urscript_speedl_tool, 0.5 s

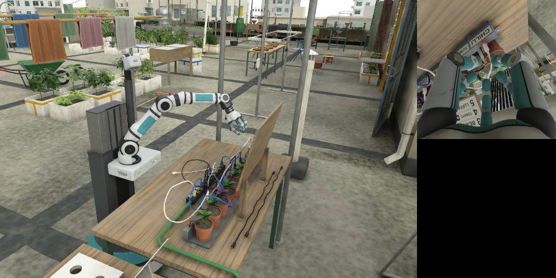R 244 791 1944, 51 82 -26, 75 -57 -34, 39, tips 0 -27 147, 26 -8 147, 16 22 147, -16 23 147, -26 -9 147. Base. Camera 983, 1 40 92, 100 -3 0

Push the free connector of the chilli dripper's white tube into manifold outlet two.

speedl(in_tool([-0.016, -0.028, -0.105, 0.01, 0.08, -0.17]), a=5)
rq_move(219)
set_thumb([0.000, 0.022, -0.009])
set_index([-0.026, 0.008, -0.012])
set_middle([-0.016, -0.024, -0.012])
set_ring([0.017, -0.025, -0.012])
set_little([0.027, 0.008, -0.012])
set_base([0.000, 0.000, 0.000])
